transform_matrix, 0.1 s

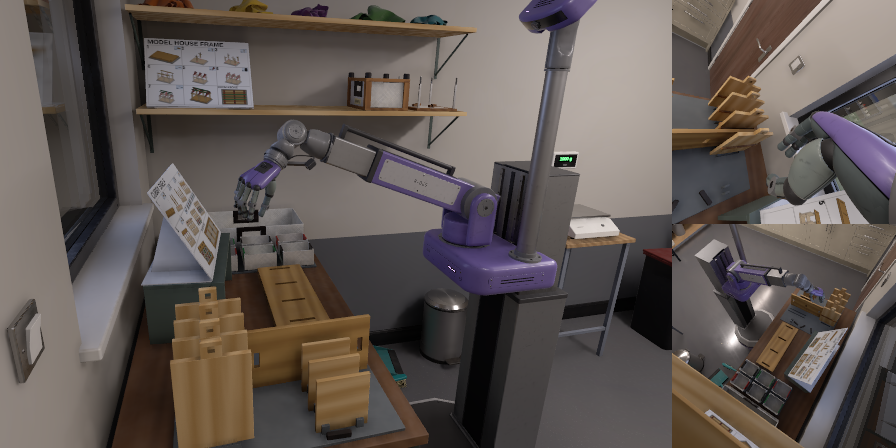R 710 64 420, 20 -7 -98, 71 70 9, 35, tips 15 21 122, 21 72 123, 4 71 123, -12 71 120, -28 74 108. Base. Camera 820 1174 757, -27 -91 -31, -96 27 3
matrix: -0.675 0.710 0.198 0.710 0.713 0.698 -0.071 0.064 -0.189 0.093 -0.978 0.420; gripper: 0.035; thumb: 0.015 0.021 0.122; index: 0.021 0.072 0.123; middle: 0.004 0.071 0.123; ring: -0.012 0.071 0.120; little: -0.028 0.074 0.108
base: 0.000 0.000 0.000

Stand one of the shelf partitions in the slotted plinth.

matrix: -0.766 0.596 0.241 0.734 0.600 0.797 -0.066 0.112 -0.231 0.094 -0.968 0.402; gripper: 0.030; thumb: 0.015 0.022 0.122; index: 0.021 0.070 0.123; middle: 0.004 0.070 0.123; ring: -0.012 0.070 0.120; little: -0.028 0.072 0.108
base: 0.000 0.000 0.001
